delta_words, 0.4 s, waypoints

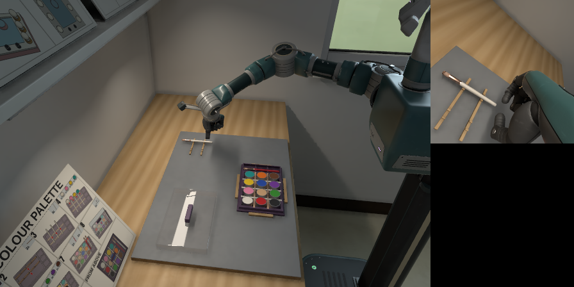R -16 722 1086, 0 100 -3, 14 3 99, 9, tips 18 30 107, 18 64 108, 6 44 74, -10 40 66, -21 39 60. Base. Camera 798, 1 57 82, 100 -1 0

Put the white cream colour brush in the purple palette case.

R left 47 down 26 away 36 tipaway 2 ccw 1t500500500i500500500m500500500r500501499l499501499 B500500500
